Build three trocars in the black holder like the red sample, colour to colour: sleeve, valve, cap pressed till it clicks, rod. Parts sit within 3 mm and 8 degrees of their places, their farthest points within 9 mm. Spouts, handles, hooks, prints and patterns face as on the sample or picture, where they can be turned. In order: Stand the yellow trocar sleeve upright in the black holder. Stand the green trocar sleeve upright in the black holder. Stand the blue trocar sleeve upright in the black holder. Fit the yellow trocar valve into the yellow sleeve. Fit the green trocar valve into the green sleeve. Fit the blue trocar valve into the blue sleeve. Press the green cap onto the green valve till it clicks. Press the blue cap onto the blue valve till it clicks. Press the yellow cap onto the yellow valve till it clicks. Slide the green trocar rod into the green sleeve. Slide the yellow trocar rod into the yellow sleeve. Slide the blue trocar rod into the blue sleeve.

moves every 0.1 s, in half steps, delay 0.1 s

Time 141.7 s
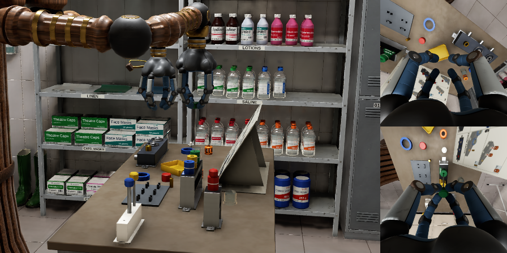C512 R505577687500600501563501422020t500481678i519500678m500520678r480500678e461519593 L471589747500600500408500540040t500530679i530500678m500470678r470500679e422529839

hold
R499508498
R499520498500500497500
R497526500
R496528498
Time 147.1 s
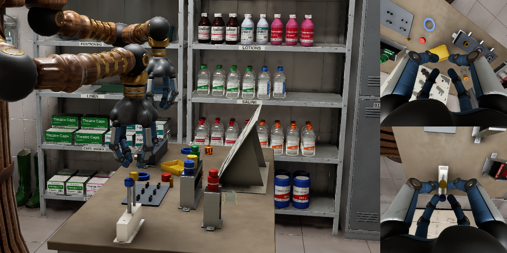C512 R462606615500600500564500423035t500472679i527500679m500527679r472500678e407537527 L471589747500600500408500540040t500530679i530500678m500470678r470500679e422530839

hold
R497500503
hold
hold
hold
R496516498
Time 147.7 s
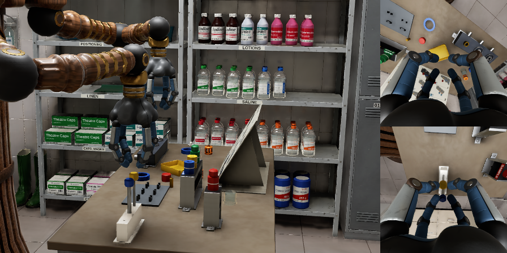C512 R462606616500600500564500423035t500472679i527500679m500527679r472500678e408537527 L471589747500600500408500540040t500530679i530500678m500470678r470500679e422530839

R496534498
R497538500
R499532498
R499522498
R497512500
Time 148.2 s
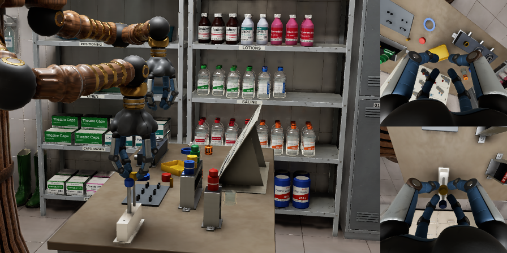C512 R462614615500600500564500423035t500472679i527500679m500527679r472500678e406541528 L471589747500600500408500540040t500530679i530500678m500470678r470500679e422530839

Re502496499
hold
hold
hold
R497500500t500505500i495500500m500495500r505500500
R497502500500502500500r509500500
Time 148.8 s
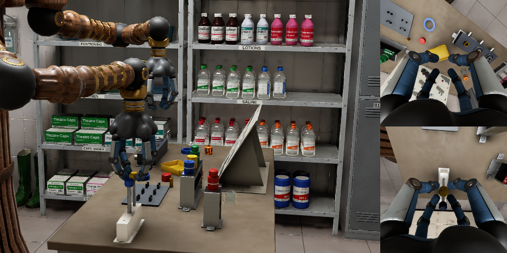C512 R462615616500600500564500423035t500472679i527500679m500527679r472500678e406541528 L471589747500600500408500540040t500530679i530500678m500470678r470500679e422530839

Rt500506500i495500500m500495500r504500500
Rt500506500i495500500m500494500r505500500
Rt500504498i494500497m500494497r505500497
Rt500510494i484500491m500484491r516500492
Rt500514490i478500486m500478486r522500487
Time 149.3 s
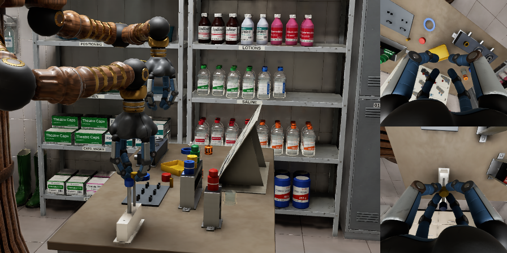C512 R462616616500600500563500423023t500479680i522500679m500521679r479500679e406542528 L471589747500600500408500540040t500530679i530500678m500470678r470500679e422530839

R500496500t500513492i481501489m500481489r519500489
R500484500i480500489m500480489r520500489
R497466500t500515492i478500487m500478487r522500487
R496442501t500512494i482500490m500482490r518500490
R500424503t500513493i480501489m500481489r519500489e516460497
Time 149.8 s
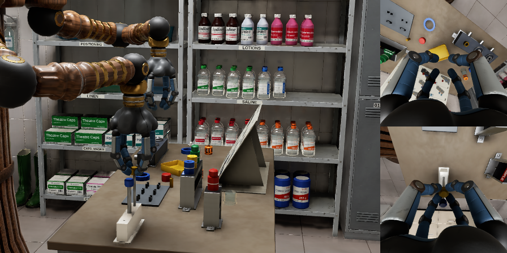C512 R462611616500600500563500423020t500480678i520499678m500520678r481500678e407540528 L471589747500600500408500540040t500530679i530500678m500470678r470500679e422530839

R514422520t500515492i478501487m500478487r522500487e537458511
R530428543t500516490i476500485m500476485r524500485e562462529
R544440560t500517490i475500484m500475484r525500484e578470545
R551450569e584478558
R554456575e582476562
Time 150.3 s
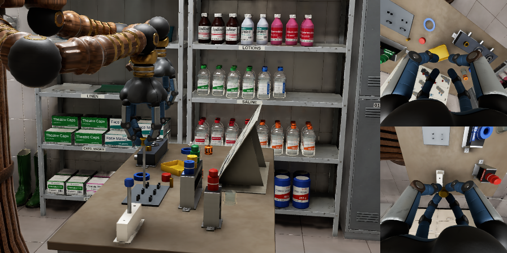C512 R470591626500600500563500423020t500481678i520500678m500520678r481500677e419530533 L471589747500600500408500540040t500530679i530500678m500470678r470500679e422530839

R552460576e578476568
R551462575502500499500e570478567
R552462573e567478572
R554464575e562476573
R554466575e559478578
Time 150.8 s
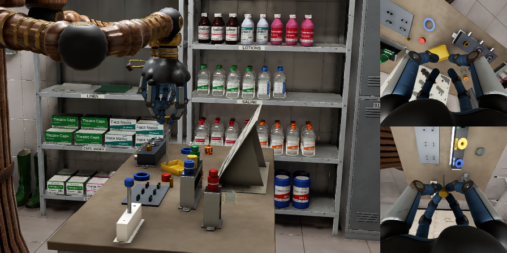C512 R484582645499600500563500423020t500481678i520500678m500520678r481500677e440523552 L471589747500600500408500540040t500530679i530500678m500470678r470500679e422530839

R554468575502500499500e552480576
R554472575e548480577
R550482568e541488575
R541492557e531494563
R522506531
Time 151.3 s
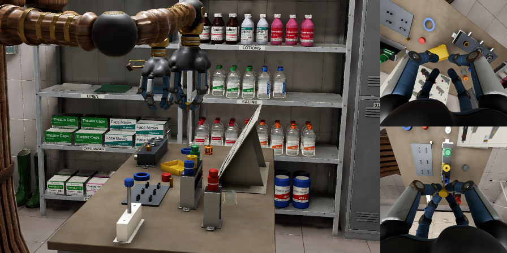C512 R501574668498600500563501423020t500481678i520500678m500520678r481500677e454517574 L471589748500600500408500540040t500530679i530500678m500470678r470500679e422530839

R506518508
R499514498502500499500t500514492i478500487m500478487r522500487
Rt500511494i483500490m500483490r517500490
hold
R497498497
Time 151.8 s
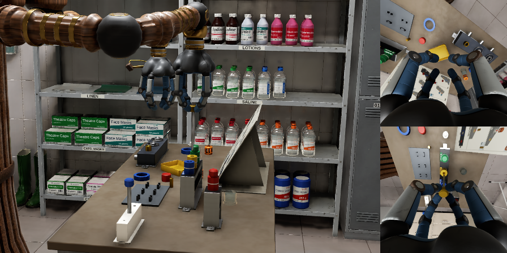C512 R503577671499600501563501423020t500480678i520499678m500520678r481500677e456518578 L471589747500600500408500540040t500530679i530500678m500470678r470500679e423530839

hold
hold
hold
R498498494
hold
hold
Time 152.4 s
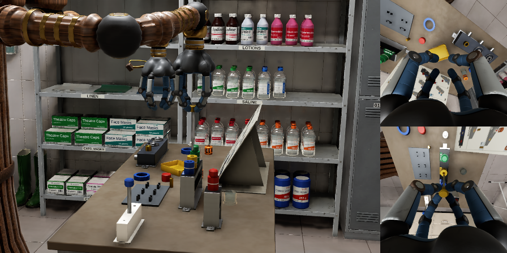C512 R503577671499600501563501423020t500480678i520499678m500520678r481500677e456518578 L471589747500600500408500540040t500530679i530500678m500470678r470500679e422530839

hold
R496512501
R494524502
R496526501
R497526500
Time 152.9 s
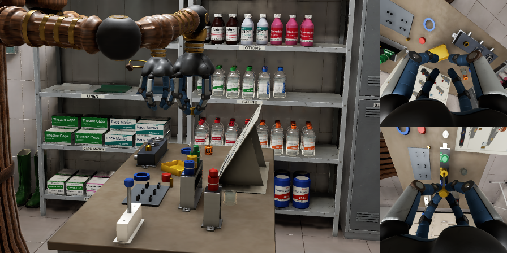C512 R503580671499600501563501423020t500480678i520499678m500520678r481500677e456520578 L471589747500600500408500540040t500530679i530500678m500470678r470500679e422530839

R496534498e498518501
R497546497e497522500
R497560497e497532503
R499574498t500513492i479500488m500479488r521499488e495542504
R499580498t500516491i476500486m500477486r524499486e494542502
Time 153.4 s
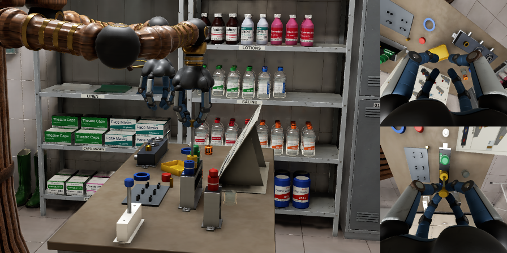C512 R503591671499600501563501423020t500480678i520499677m500520678r481500677e456525578 L470589747500600500408500540040t500530679i530500678m500470678r470500679e422530839

R496578498t500518490i474500484m500474484r526499484
R496568498t500518489i473500483m500473483r527499483
R496556498
R496544498m500474483
R496532498
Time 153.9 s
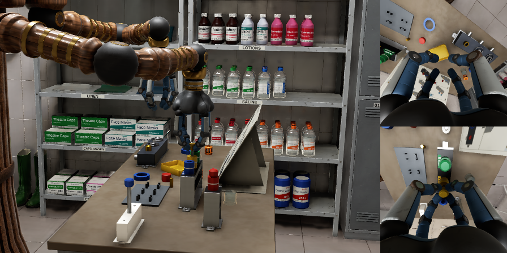C512 R503610671499600500563501423019t500481678i520499677m500520677r481500677e454536579 L471589747500600500408500540040t500530679i530500678m500470678r470500679e422530839

R496520498
hold
hold
R499502498t500509495i486500492m500486492r514499492e501494502
R499498498t500499500i499500500m500499500r501500500
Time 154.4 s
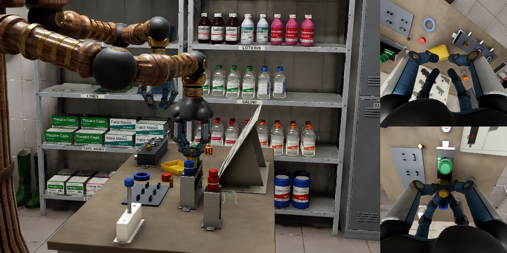C512 R503614671499600501563501423019t500481677i520499677m500520677r481500677e453538579 L470589747500600500408500540040t500530679i530500678m500470678r470500679e422530839

Ri501500500m500501500r499500500
Rt500499500i501500500m500501500r499500500
Rt500499499i502500499m500502499r498500499
Rt500498500i502500500m500502500r498500500
Rt500497500i503500500m500504500r497500500
R496496498t500497500m500503500r497500500
R496482498t500497501i503500501m500503501r496500501
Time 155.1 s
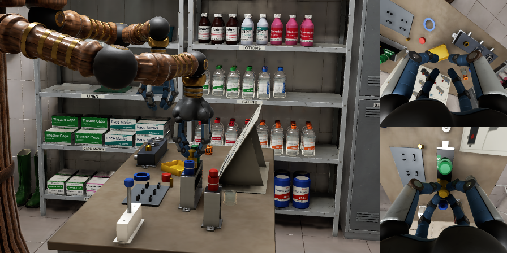C512 R503614671499600501563501423026t500477678i523499677m500523678r478500677e454537579 L471589747500600500408500540040t500530679i530500678m500470678r470500679e422529839

R497464497i502501501m500502501
R491446486t500498501i502501501m500502501r497500501
R482440471
R466452445e478476445
R450474420i501500500e462484422
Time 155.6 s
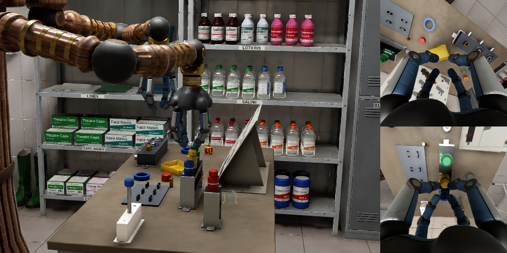C512 R501603669500600501563501423034t500473679i527500679m500527678r473500679e453533575 L471589747500600500408500540040t500530679i530500678m500470678r470500679e422529839

R444490409500500500500e450498414
R444496406e445506421
R444498409m500501500e440502420
R445498411
R444500409
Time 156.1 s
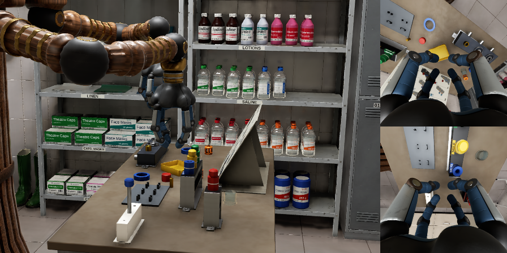C512 R487599645500600501563501423035t500473679i527500679m500527679r472500679e438531552 L471589747500600500408500540040t500530679i530500678m500470678r470500679e422530839

R444500409e427500430
R444498409498500501500e424492433
R444498409e418494435
R444500409e412498440
R445504411e410500447
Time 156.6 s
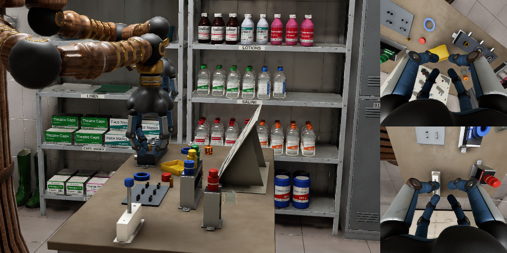C512 R473599623501600501564500423036t500473679i528500679m500528679r472500679e416531531 L471589747500600500408500540040t500530679i530500678m500470678r470500679e422530839

R452516423e418504456
R462524438e435508471
R478526464e462512485
R491526489e490512498
R497516500
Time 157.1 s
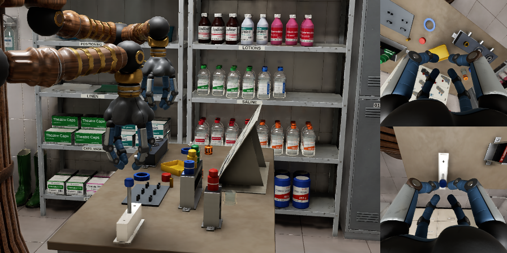C512 R461604601500600501564500423036t500473679i528500679m500528679r472500679e395532520 L470589747500600500408500540040t500530679i530500678m500470678r470500679e422530839

hold
hold
hold
hold
R498498501
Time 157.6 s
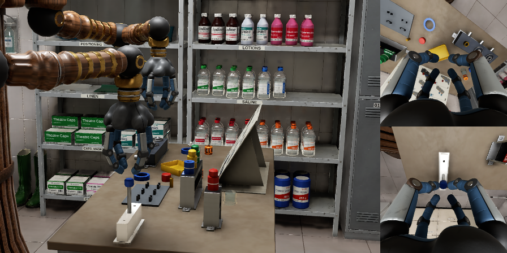C512 R460606601500600500564500423036t500473679i528500679m500528679r472500679e395533520 L471589747500600500408500540040t500530679i530500678m500470678r470500679e422530839

R500500503
R500500503
hold
hold
R497514500
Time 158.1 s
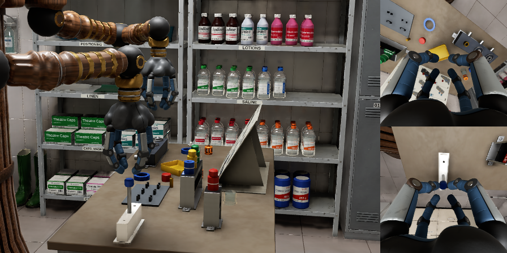C512 R461606602500600500563500423036t500473679i528500679m500528679r472500679e395533520 L471589747500600500408500540040t500530679i530500678m500470678r470500679e422530839

R496532498
R496538498
R497534500
R497522500
R496512501
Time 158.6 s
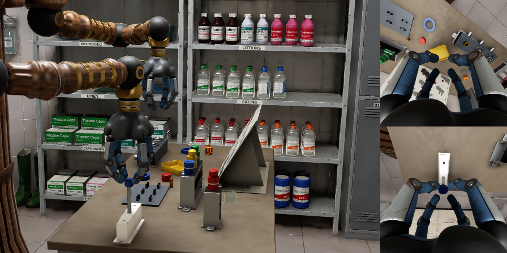C512 R460613601500600500563500423036t500473679i528500679m500528679r472500679e394538521 L471589747500600500408500540040t500530679i530500678m500470678r470500679e422530839

hold
hold
hold
R500500500t500505500i496500500m500495500r505500500
R500502500m500490500
Rt500505500i495500500m500495500
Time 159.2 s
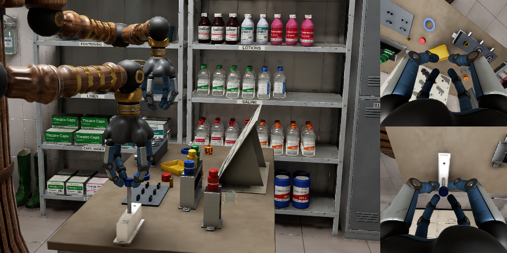C512 R460615601500600500563500423035t500473679i527500679m500528679r472500679e394539521 L471589747500600500408500540040t500530679i530500678m500470678r470500679e422530839

Rt500505500i495500500m500495500r505500500
Rt500502500i495500500m500499500r505500500
Rt500501499i499500499m500498499r501500499
Rt500508495i490500494m500487493r511500493
R497496500t500515491i481500488m499478487r520500487
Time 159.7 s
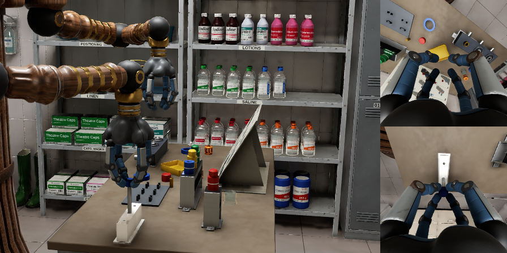C512 R460616602500600500563500423024t500478679i521500679m500522679r478500679e394539521 L471589747500600500408500540040t500530679i530500678m500470678r470500679e422530839

R497484500t500516491i479500488m499476486r522500487
R497466500t500512494i485500492m499482490r516500491e506480498
R497444500t500513493i484500491m499481489r517500490e510464497
R500426503t500514492i483500490m499479488r519500489e516458497
R514420520t500516491i480501488m499477486r522500487e538460508
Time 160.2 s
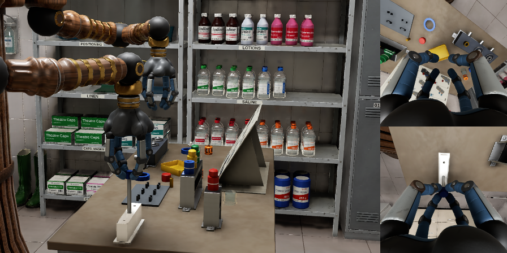C512 R460609602500600500564500423020t500480678i519500677m500520678r480500677e394535520 L471589747500600500408500540040t500530679i530500678m500470678r470500679e422530839

R529426541t500518490i478501487m499474484r524500486e560466520
R542440558t500518489i476501485m499473482r525500484e580472535
R549452569m499473483r525500485e590478547
R551456572i477500486e591474552
R552460573
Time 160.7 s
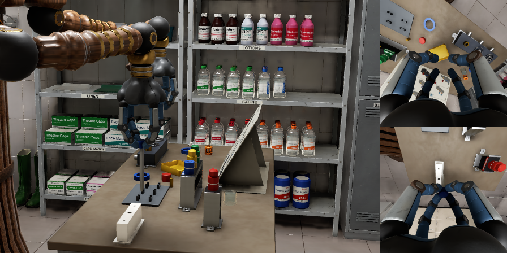C512 R469590614500600500564500423020t500481678i519500677m500519678r480500677e411525527 L471589747500600500408500540040t500530679i530500678m500470678r470500679e422529839

R552460573
R552462573
R552464573e572476565
R552466573e568476571
R554468575e564480572
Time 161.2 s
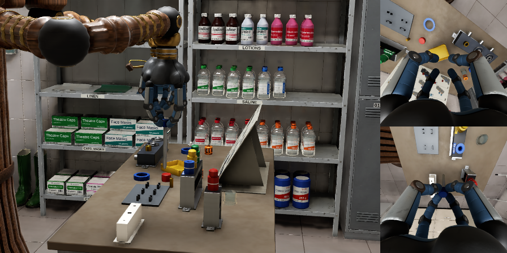C512 R485580634499600500563501423020t500481678i519500677m501519678r480500677e434519544 L471589747500600500408500540040t500530679i530500678m500470678r470500679e422530839

R552474573e558482571
R549480566
R540488555
R521506532
R505518509
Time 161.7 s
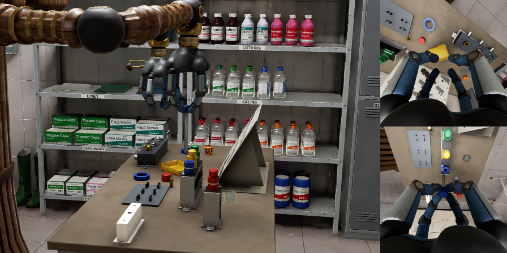C512 R498574653499600500563501423020t500481678i519500677m501519678r480500677e449514563 L471589748500600500408500540040t500530679i530500678m500470678r470500679e422530839

R497514497
hold
hold
hold
R499512498
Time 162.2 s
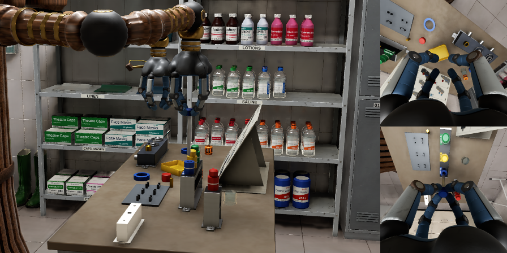C512 R500577655500600500563500423020t500481678i519500677m501519678r480500677e450516565 L471589747500600500408500540040t500530679i530500678m500470678r470500679e422530839

R500524497i477501486m498472482
R499526496499500498500
R496526495e499508498
R497534497
R499544498
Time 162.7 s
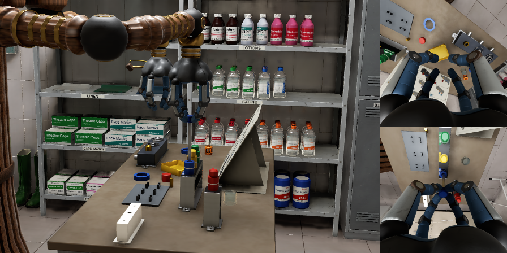C512 R501583655500600500564499423019t500481678i519500677m500519678r480500677e449519565 L471589747500600500408500540040t500530679i530500678m500470678r470500679e422530839

R497560500
R497574497e494540499
R497580497e494542502
R497576497502500499500e495544507
R496568498e495536504
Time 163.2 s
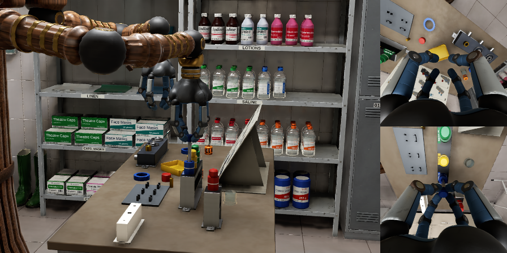C512 R501599655500600500563500423019t500481678i519500677m500519678r480500677e448527565 L471589747500600500408500540040t500530679i530500678m500470678r470500679e422530839

R496558498
R499544498
R497532497
R496518498
hold
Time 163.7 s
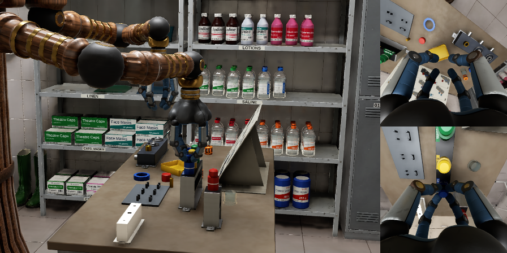C512 R501613655500600500563500423019t500481678i519500677m500519678r480500677e447535565 L471589747500600500408500540040t500530679i530500678m500470678r470500679e422530839

Rt500518489m499471481r526499484
hold
Rt500514493i483501491m499478487r520499489
R499502498t500505498i494500497m500492496r507500497
R499498498t500499500i501500500m500501500r499500500
Ri501500500m500501500r499500500
Rt500499499i501500499m500501499r499500499
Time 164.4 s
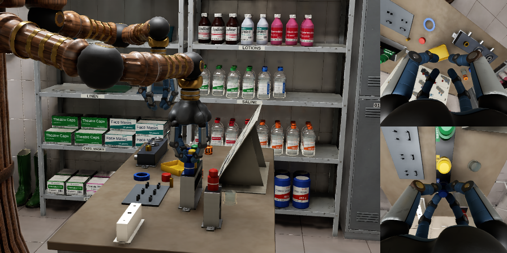C512 R501613655501600500563500423023t500479678i521500678m500521678r478500678e447535565 L471589747500600500408500540040t500530679i530500678m500470678r470500679e422530839

Rt500498499i502500499m500502499r498500499
Rt500494500i506500500m500507500r494500500
Rt500486501i513500502m500513501r486500501
R496496498t500489501r489500501
R496484498
R496468498r498500501
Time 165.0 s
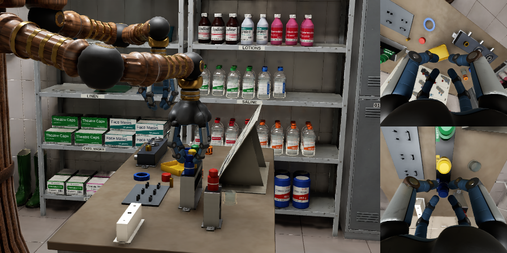C512 R501613655501600500563500423046t500466679i531500678m500532678r467500678e447535565 L471589747500600500408500540040t500530679i530500678m500470678r470500679e422530839

R493448498e505470496
R483434495
R461432490
R439438485
R425446481e481478467
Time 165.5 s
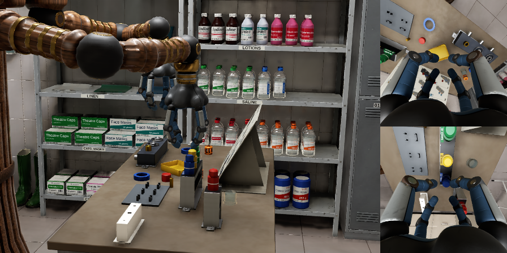C512 R497599655501600500564499423050t500465679i534500679m500535679r465500679e447528562 L471589747500600500408500540040t500530679i530500678m500470678r470500679e422530839

R420454481e478474464
R424466482
R433478485
R456496487
R477510493
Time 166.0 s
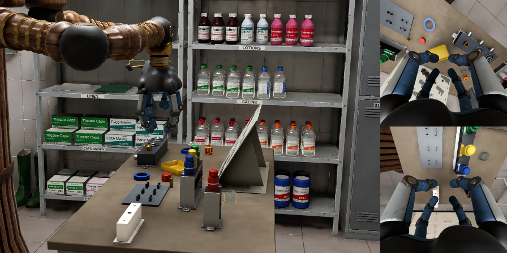C512 R477588650502600500563499423050t500465679i534500679m500535679r465500679e440523552 L470589747500600500408500540040t500530679i530500678m500470678r470500679e422530839

R489510496
hold
hold
hold
hold
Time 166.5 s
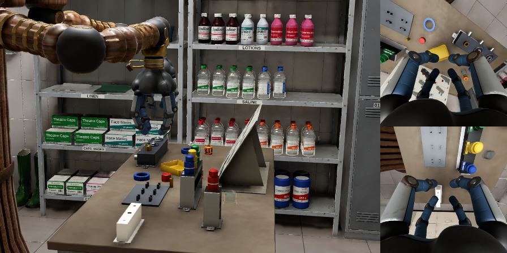C512 R474590649501600500563500423050t500465679i534500679m500535679r465500679e439525551 L471589747500600500408500540040t500530679i530500678m500470678r470500679e422530839

hold
R497500497
hold
hold
hold
